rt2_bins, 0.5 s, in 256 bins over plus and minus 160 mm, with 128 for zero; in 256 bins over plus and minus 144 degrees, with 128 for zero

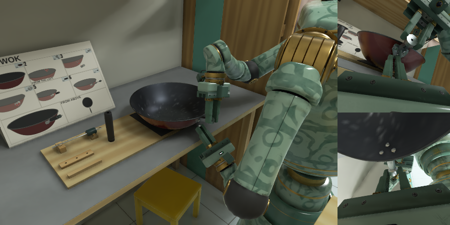R 310 161 101, -16 30 -94, -30 -92 -25, 22. L 346 163 47, 80 -22 56, -38 -91 19, 7. Base. Camera 24 830 537, 49 -71 -50, -82 -57 1

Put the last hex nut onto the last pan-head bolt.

0 128 128 128 128 128 128 255 126 122 129 128 128 128 255 128 128 128
